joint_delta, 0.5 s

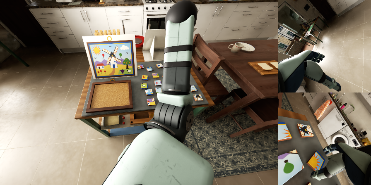R joints 148 36 -66 118 13 -44 127, 61 -512 41, 0 1 -100, -88 47 1, 68, tips 13 -1 104, 20 80 105, 5 80 106, -8 34 56. L joints 170 63 37 111 75 -8 -42, 453 379 261, 0 0 -100, -99 -15 0, 81, tips 13 10 103, 18 -89 104, 3 -89 105, -11 -90 102. Torso joints 634. Base. Head -53 55. Camera 95 -58 576, 34 -46 -82, -80 -60 0

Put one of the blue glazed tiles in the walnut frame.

R483531522488502522513499t500499500i500499500m500500500r500500500 L500499500501500500501500 B500500500 E501500
